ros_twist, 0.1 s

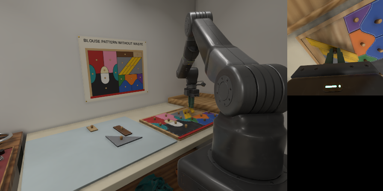R 561 -414 859, 0 1 -100, -95 30 0, 12. Base. Camera -90 387 1128, 83 -53 -18, -55 -84 -4

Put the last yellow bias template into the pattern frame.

twist: {linear: {x: 0.003, y: -0.006, z: 0.003}, angular: {x: -0.02, y: -0.03, z: -0.02}}
gripper: {position: 0.000}
cmd_vel: {linear: {x: 0.000, y: 0.000}, angular: {z: 0.00}}
